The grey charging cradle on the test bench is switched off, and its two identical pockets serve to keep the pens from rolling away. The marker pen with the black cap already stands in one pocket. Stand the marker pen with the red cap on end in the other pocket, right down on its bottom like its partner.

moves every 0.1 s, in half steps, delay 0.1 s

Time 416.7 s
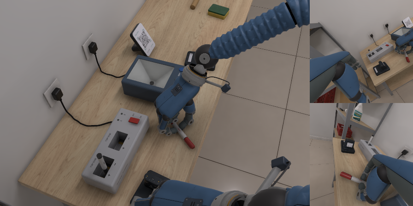C552 R506747407504599491410500456000t529555676i533592678m511570611r481565598e625627430 L506680300500600500593500462154t526517696i537333698m507332700r478331694e607537251

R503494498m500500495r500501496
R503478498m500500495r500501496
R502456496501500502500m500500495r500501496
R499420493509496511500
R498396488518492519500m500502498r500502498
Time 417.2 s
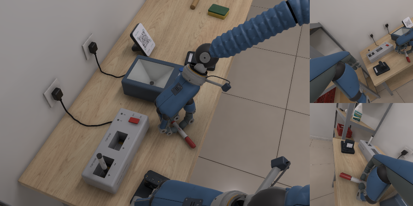C552 R506744407503600491410499456000t529556675i533591678m511570603r481567592e626622431 L506680301500600500593500462154t526517696i537333698m507332700r478331694e607537251

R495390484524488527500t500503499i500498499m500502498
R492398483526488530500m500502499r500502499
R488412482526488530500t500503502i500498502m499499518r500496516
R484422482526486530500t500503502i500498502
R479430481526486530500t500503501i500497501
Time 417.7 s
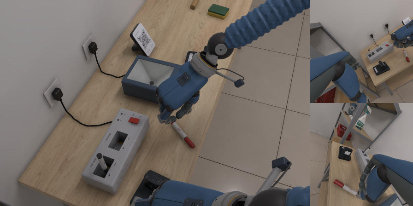C552 R503724406484598507414490450000t530560675i533587677m511571605r481567594e632604431 L506680300500600500593500462154t526517696i537333698m507332700r478331694e607537250

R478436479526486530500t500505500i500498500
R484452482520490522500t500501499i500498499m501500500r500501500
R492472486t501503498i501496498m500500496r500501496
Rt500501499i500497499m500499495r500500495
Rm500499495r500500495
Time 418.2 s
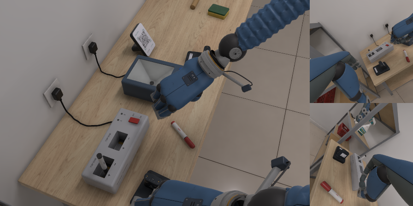C552 R498712403464591521421483441000t530563676i534585678m511570618r481565605e634592427 L506680300500600500593500462154t526517696i537333698m507332700r478331694e607537251

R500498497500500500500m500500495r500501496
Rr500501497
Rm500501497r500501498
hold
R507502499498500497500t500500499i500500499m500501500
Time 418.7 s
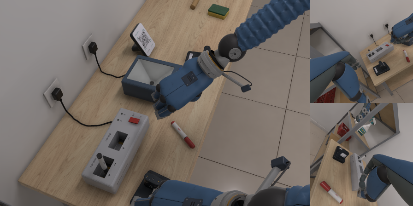C552 R498712403464591521421483440000t530563676i533585679m511570611r481566598e633592426 L506680301500600500593500462154t526517696i537333698m507332700r478331694e607537251

R517512505493502491500t500493501i499508500m500500503r500499503
R523524513485506481500t500486502i498516500m500498506r500499507
R525534516478508472500t500485500i498518500m500498507r500499508
R521540514474508467500m500499505
R517544512471508464500t500495500m500501503
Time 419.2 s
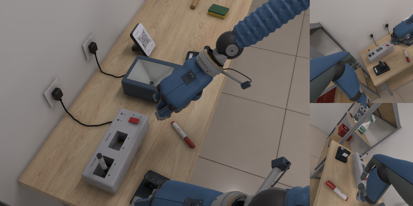C552 R501716405474595515418487444008t529551677i532600678m511569616r481565605e634597429 L506680300500600500593500462154t526517696i537333698m507332700r478331694e607537251

R511548511470510465500t500498500m500501502
R506554511471510464500
R505564506476508470500
R505572503485506481500 L502498496
R506576501
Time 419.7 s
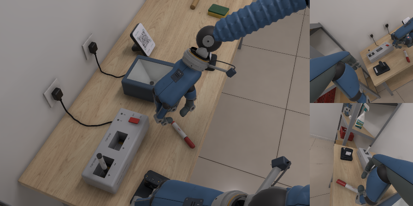C552 R505729407502600494413499450016t529545676i531605678m511570619r481565607e627615430 L506680301500600500593500462154t526517696i537333698m507332700r478331694e607537251

R506570498
R503558498501502502500
R503544498
R502532499
R502522496
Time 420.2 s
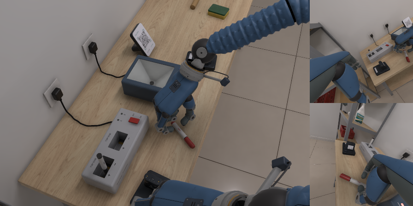C552 R506744407506599491412501452016t529545676i531605678m511570619r481565607e624627429 L506680300500600500593500462154t526517696i537333698m507332700r478331694e607537251

R502512496
hold
hold
R503498498
hold
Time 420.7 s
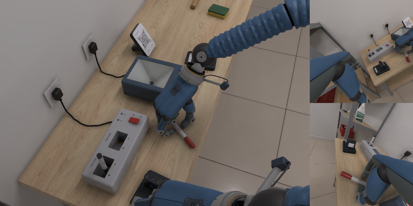C552 R506747407505599491412500452016t529545676i531605678m511570619r481565607e624629429 L506680300500600500593500462154t526517696i537333698m507332700r478331694e607537251

hold
Rt500506500i500496501
hold
Ri500495500
Ri501495500
Rt500501500i501495500
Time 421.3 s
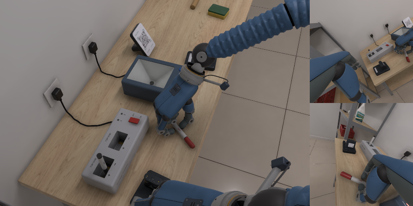C552 R506747407505599491412500452007t529551676i532599678m511570619r481565607e624629429 L506680300500600500593500462154t526517696i537333698m507332700r478331694e607537251

Rt500501500i500495500
Rt500503500i500495500
Rt500503500i500496500
Rt500504500i500496501
Rt500499500i500500501
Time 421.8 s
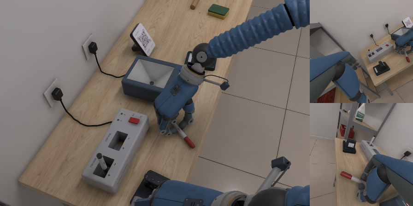C552 R506747407505599491412500452001t529554676i533593679m511570619r481565607e624629429 L506680300500600500593500462154t526517696i537333698m507332700r478331694e607537251

Rt500501499i500499499m500500498r500500498
Rt501503498i501497498m500499495r500500495
Rm500499495
Rt500504499i500496499m500500495r500500495
Rm500500495r500500495
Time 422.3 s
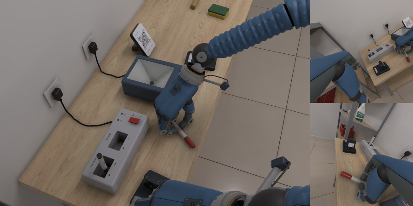C552 R506748407505599491412500452000t530554675i533592678m511569615r481565602e624629429 L506680301500600500593500462154t526517696i537333698m507332700r478331694e607537251

Rm500500495
Rm500500495r500501496
Rm500500495r500501496
R503494498m500500495r500501496
R503492498m500501496r500501496
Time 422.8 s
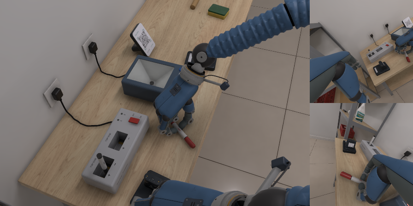C552 R506747407505599491412500452000t529555676i533592678m511569605r481566594e624629429 L506680300500600500593500462154t526517696i537333698m507332700r478331694e607537251

R502486499
R500480497t501504499i501496499m500502498r500502497
R500474497
R502470496
R502462496
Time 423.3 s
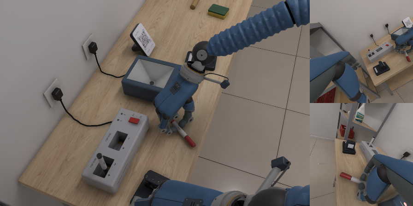C552 R506744407505599491412500452001t529555676i533592679m511571602r481568590e624626429 L506680300500600500593500462154t526517696i537333698m507332700r478331694e607537251

R500448497
R499428496505498506500
R498406491514494517500
R494392487522490528500
R489394480527486535500
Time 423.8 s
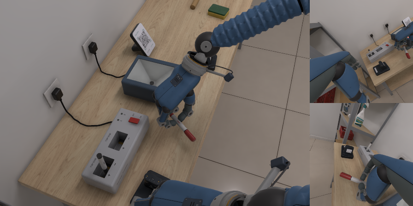C552 R504729407496600498414495450001t529555676i533592679m511571602r481568590e629613431 L506680301500600500593500462154t526517696i537333698m507332700r478331694e607537250

R485406478529486533500
R480422478529486533500
R476432476529486533500
R473440475529486533500
R470444475529486533500
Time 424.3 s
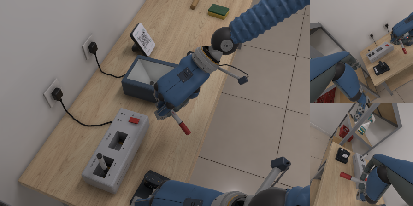C552 R499713404472595516421487441001t530555676i533592679m511571602r481568590e634598430 L506680300500600500593500462154t526517696i537333698m507332700r478331694e607537251

R466448473529484533500
R463454473529484533500
R460462473527486535500
R458468472527486535500
R455474469527486535500
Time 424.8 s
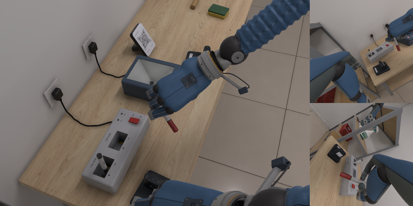C552 R489703400446579531432482429001t530555676i533592679m511571602r481568590e632588422 L506680300500600500593500462154t526517696i537333698m507332700r478331694e607537251

R452476472530486535500
R450480469529488536500
R448484470529488536500
R445490469529488536500
R439492472531486536500
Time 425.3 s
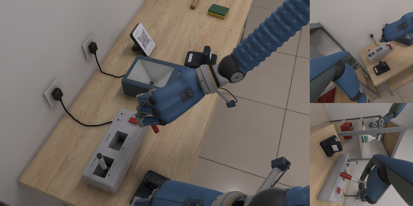C552 R476697395425554539444482419001t530555676i533592679m511571602r481568590e623588413 L506680300500600500593500462154t526517696i537333698m507332700r478331694e607537251

R435496470530486538500
R430500469529486536500
R427504469527488535500
R427508469525490531500
R432512469521492527500
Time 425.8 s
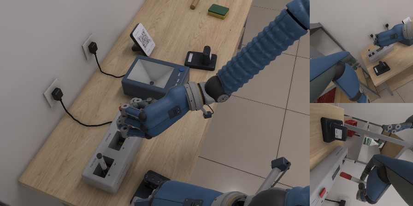C552 R460696390411524539457488411001t530555676i533592679m511571602r481568590e611601405 L506680300500600500593500462154t526517696i537333698m507332700r478331694e607537251

R449512474515494519500
R473506485509496511500
hold
hold
hold
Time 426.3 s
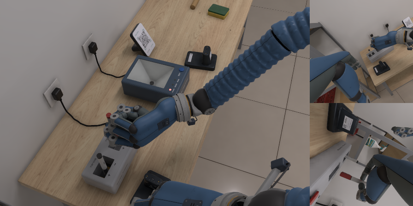C552 R451697386408510538461492408001t530555676i533592679m511571602r481568590e604613398 L506680300500600500593500462154t526517696i537333698m507332700r478331694e607537251

hold
hold
R502496499
R503494498
R504492499
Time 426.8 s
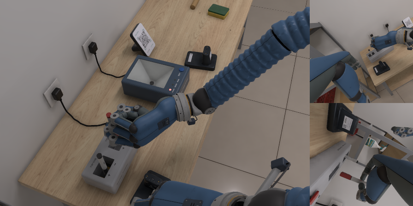C552 R451698386408511538461492408001t530555676i533592679m511571602r481568590e604613399 L506680300500600500593500462154t526517696i537333698m507332700r478331694e607537251

hold
hold
hold
R504512499498500501500
R504528499
